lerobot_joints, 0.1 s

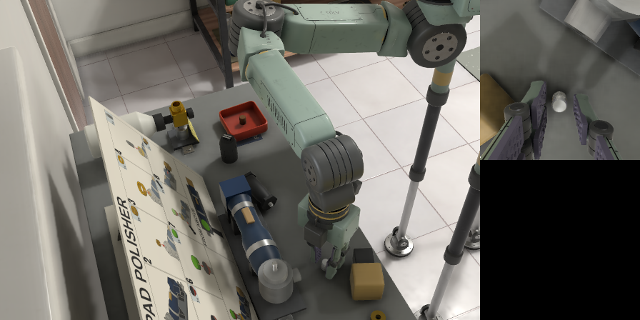R joints 1 102 -86 106 -77 90 -120, 518 385 31, 0 0 -100, 71 -71 0, 26. Torso joints 592. Camera 668 914 884, -3 -68 -74, -99 12 -7
{"j1.pos": 1.0, "j2.pos": 102.1, "j3.pos": -86.4, "j4.pos": 105.6, "j5.pos": -77.2, "j6.pos": 90.2, "j7.pos": -120.0, "grip.pos": 21, "t1.pos": 592.2}

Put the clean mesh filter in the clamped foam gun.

{"j1.pos": 1.1, "j2.pos": 101.8, "j3.pos": -86.8, "j4.pos": 105.8, "j5.pos": -77.6, "j6.pos": 89.9, "j7.pos": -119.8, "grip.pos": 22, "t1.pos": 592.3}
